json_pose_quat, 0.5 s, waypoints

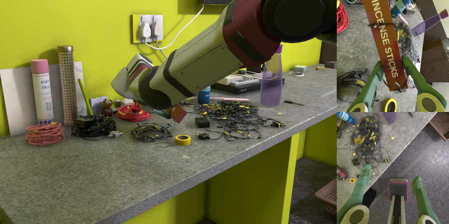R 620 -50 300, 22 12 -97, -31 -93 -18, 100. L 588 385 78, 66 -57 -49, 7 -60 80, 43. Camera -392 372 355, 96 3 -29, 3 -100 0
{"right": {"position": [0.620, -0.050, 0.300], "rotation": [0.077, -0.978, 0.164, -0.099], "gripper": 0.100}, "left": {"position": [0.588, 0.385, 0.078], "rotation": [0.407, 0.843, 0.185, 0.300], "gripper": 0.043}}

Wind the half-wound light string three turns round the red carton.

{"left": {"position": [0.595, 0.384, 0.063], "rotation": [0.417, 0.812, 0.225, 0.341], "gripper": 0.033}}
